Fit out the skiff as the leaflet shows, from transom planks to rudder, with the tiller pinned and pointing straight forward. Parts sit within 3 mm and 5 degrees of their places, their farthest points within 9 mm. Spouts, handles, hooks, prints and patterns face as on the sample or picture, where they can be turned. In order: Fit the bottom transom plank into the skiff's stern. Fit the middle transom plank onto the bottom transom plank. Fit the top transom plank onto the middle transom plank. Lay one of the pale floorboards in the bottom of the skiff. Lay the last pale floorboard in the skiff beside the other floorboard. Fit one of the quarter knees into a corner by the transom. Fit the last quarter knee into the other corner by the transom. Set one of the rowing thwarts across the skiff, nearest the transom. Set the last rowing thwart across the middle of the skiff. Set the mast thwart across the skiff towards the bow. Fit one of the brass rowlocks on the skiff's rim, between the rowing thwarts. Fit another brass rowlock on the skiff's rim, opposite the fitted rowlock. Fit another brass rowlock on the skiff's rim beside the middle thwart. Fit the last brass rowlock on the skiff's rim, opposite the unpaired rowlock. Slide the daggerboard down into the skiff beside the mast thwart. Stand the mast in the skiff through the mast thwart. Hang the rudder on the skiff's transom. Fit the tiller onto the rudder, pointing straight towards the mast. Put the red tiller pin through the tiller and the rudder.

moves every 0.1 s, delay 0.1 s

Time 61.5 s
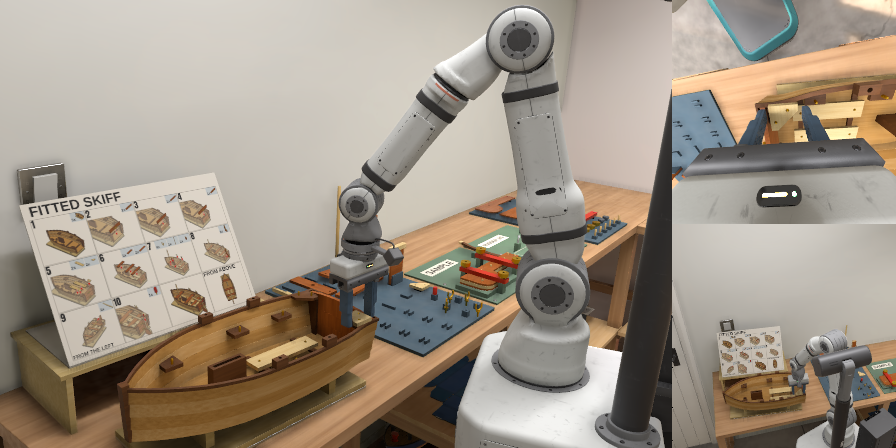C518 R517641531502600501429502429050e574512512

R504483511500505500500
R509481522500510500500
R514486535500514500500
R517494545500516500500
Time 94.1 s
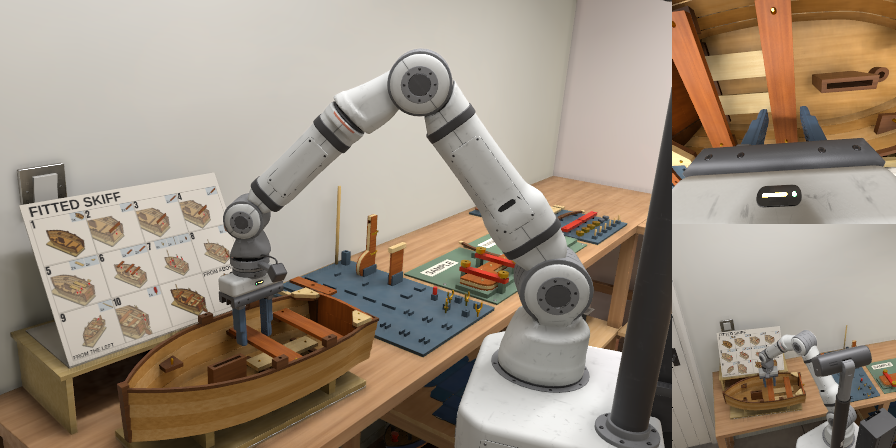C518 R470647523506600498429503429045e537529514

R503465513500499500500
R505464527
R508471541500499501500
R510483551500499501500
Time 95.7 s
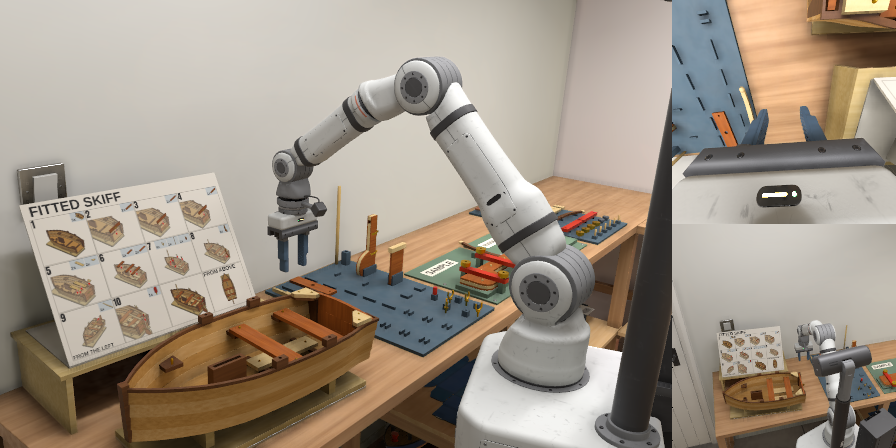C518 R484642598502600499433500425045e544535548

R510521551501499501500
R510522551
R510523551501499501500
R510525550
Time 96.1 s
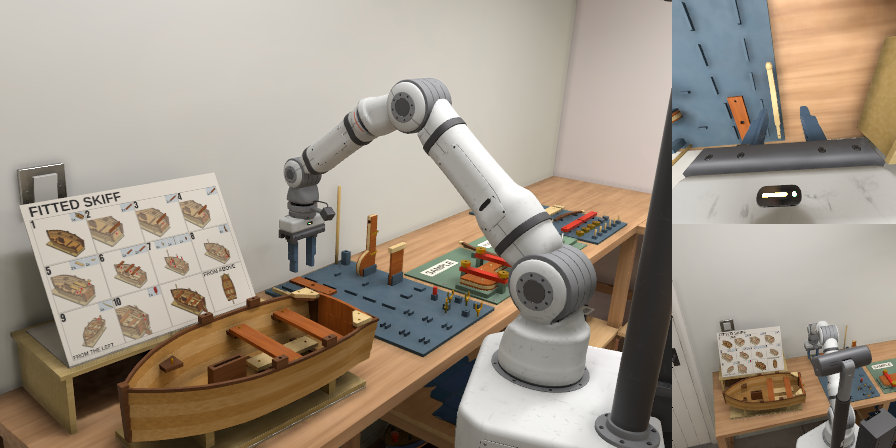C518 R488651620502600499435500424045e543546562

R510526549501499501500
R509527546
R508527541501499501500
R505523528
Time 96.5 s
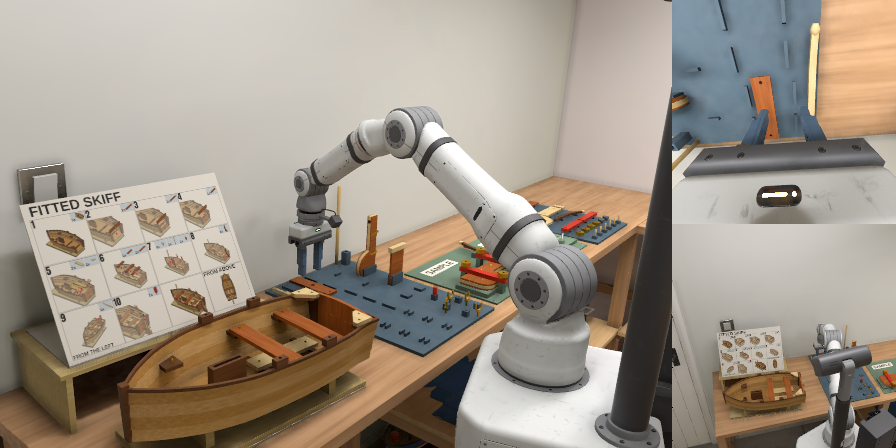C518 R492662641501600500436500423045e543562575

R503517516
R501511506
R500507501
R500503500
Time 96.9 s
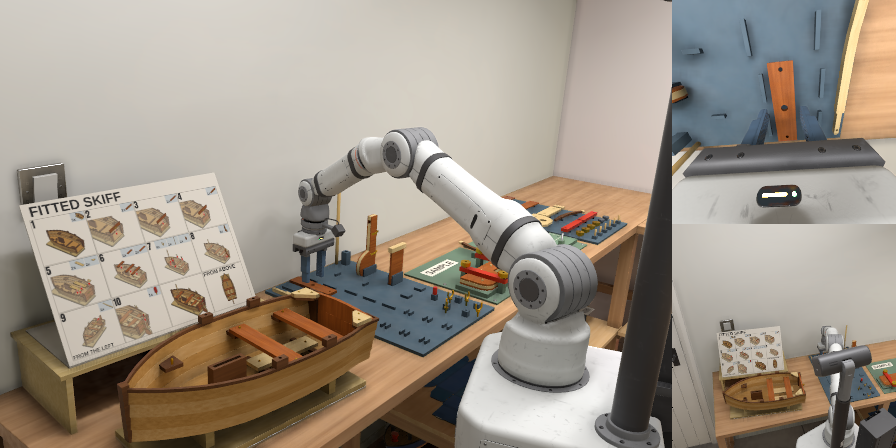C518 R494670649500600500436500423045e543572581

hold
hold
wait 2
R500505499500499500500
R501510498
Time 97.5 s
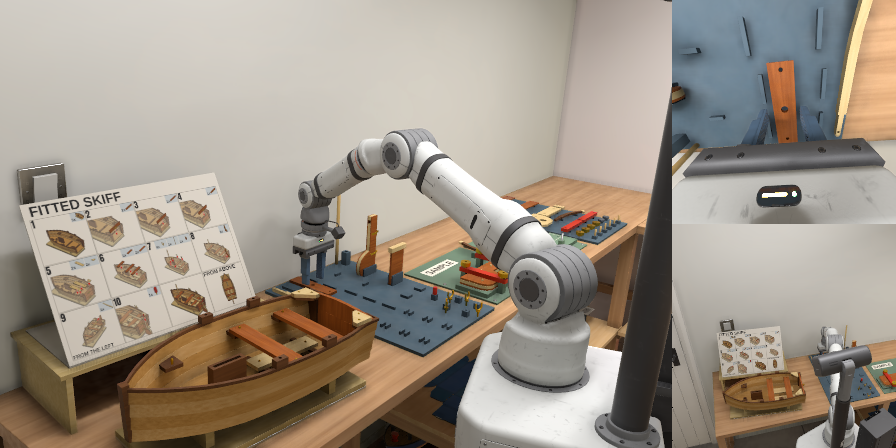C518 R494671649500600500436500423045e543572581

R501511499
R500508500
R500505500
hold
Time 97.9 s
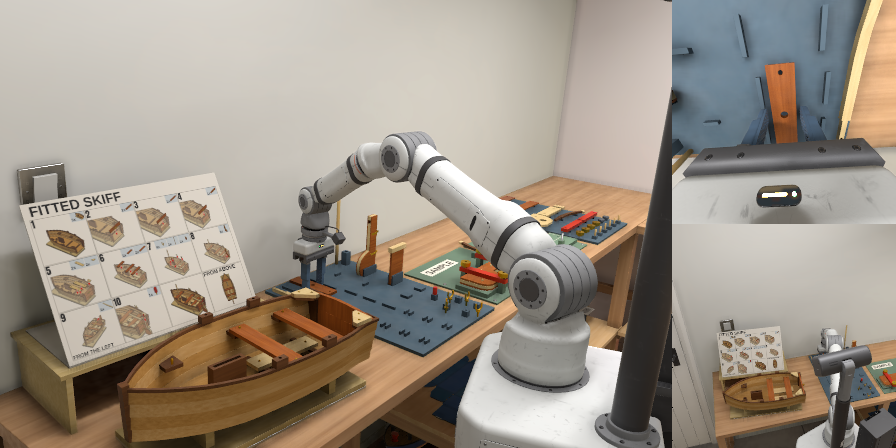C518 R494675649500600500437500422045e542574582

hold
hold
R500500500500499500460
R500500500500499500460
R500500500500500500460
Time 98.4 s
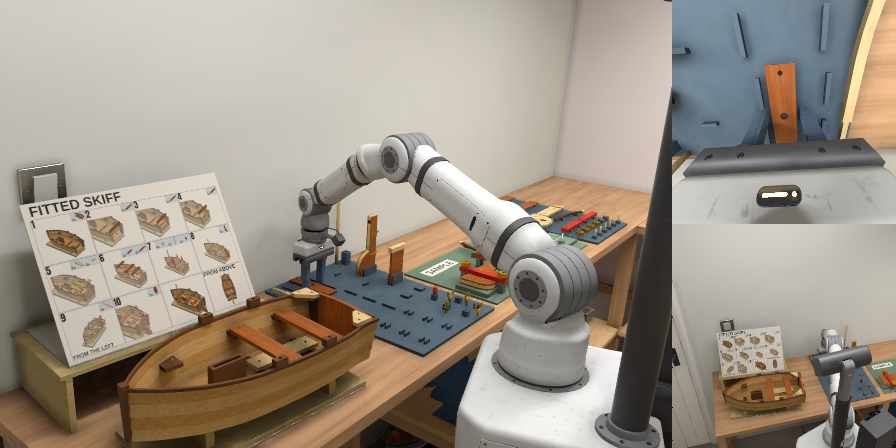C518 R494675649500600500437500422045e542574582

hold
hold
hold
R501500500500500500463
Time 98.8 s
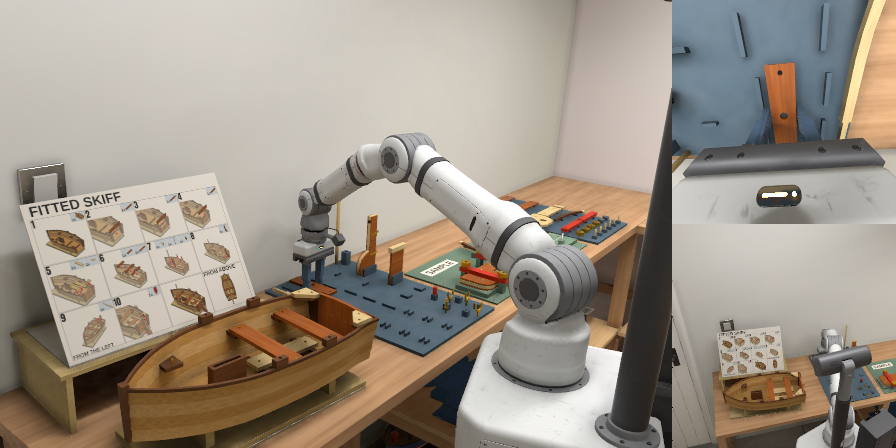C518 R494675649500600500438500422035e542574582

hold
hold
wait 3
R500495500
R500488499
